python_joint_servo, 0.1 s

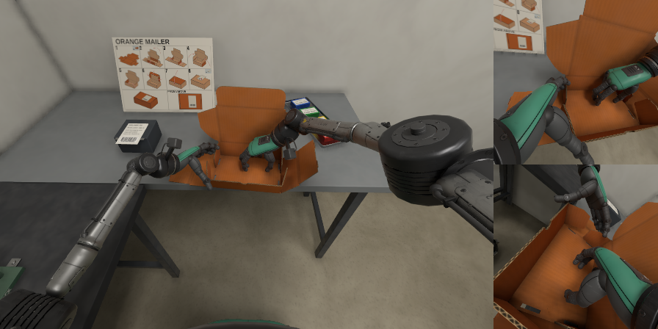R joints 79 7 -120 34 -28 47 98, 579 -21 867, 3 0 -100, 13 99 0, 56, tips 15 15 124, 24 87 125, 6 85 125, -10 40 64, -21 39 58. L joints 16 22 -15 86 61 -50 18, 538 113 905, -1 -74 -67, -100 -1 2, 96, tips 12 32 111, 25 -130 107, 3 -132 108, -12 -131 104, -31 -125 83. Torso joints 357. Base. Head 2 46. Camera 88 3 1415, 68 2 -73, 3 -100 0
right.servo_j([1.384, 0.120, -2.094, 0.601, -0.492, 0.826, 1.704])
right.gripper.move(0.056)
right.move_thumb(0.015, 0.015, 0.124)
right.move_index(0.024, 0.087, 0.125)
right.move_middle(0.006, 0.085, 0.125)
right.move_ring(-0.010, 0.040, 0.064)
right.move_little(-0.021, 0.039, 0.058)
left.servo_j([0.281, 0.384, -0.255, 1.506, 1.059, -0.866, 0.312])
left.gripper.move(0.096)
left.move_thumb(0.012, 0.032, 0.111)
left.move_index(0.025, -0.130, 0.107)
left.move_middle(0.003, -0.132, 0.108)
left.move_ring(-0.012, -0.131, 0.104)
left.move_little(-0.031, -0.125, 0.083)
torso.move(0.357)
base.move(0.000, 0.000, 0.000)
head.move(0.029, 0.799)

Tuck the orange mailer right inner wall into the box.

right.servo_j([1.332, 0.085, -2.084, 0.509, -0.487, 0.858, 1.660])
right.gripper.move(0.064)
right.move_thumb(0.015, 0.008, 0.124)
right.move_index(0.024, 0.086, 0.125)
right.move_middle(0.006, 0.087, 0.126)
left.servo_j([0.302, 0.377, -0.263, 1.473, 1.060, -0.883, 0.318])
left.move_thumb(0.007, 0.023, 0.116)
left.move_index(0.019, -0.129, 0.107)
left.move_middle(0.005, -0.129, 0.110)
head.move(0.030, 0.800)
